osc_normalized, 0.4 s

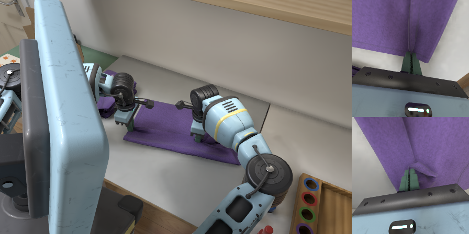R 589 -175 29, -1 0 -100, 99 12 -1, 2. L 538 85 23, 0 0 -100, -99 -12 0, 3. Base. Camera 55 -296 743, 62 25 -74, 39 -92 2

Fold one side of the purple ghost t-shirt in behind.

[-0.065, -0.071, 0.246, -0.013, -0.001, -0.169, 1.00, -0.068, -0.004, 0.100, 0.000, 0.000, 0.000, 0.90, 0.000, 0.000, 0.000]
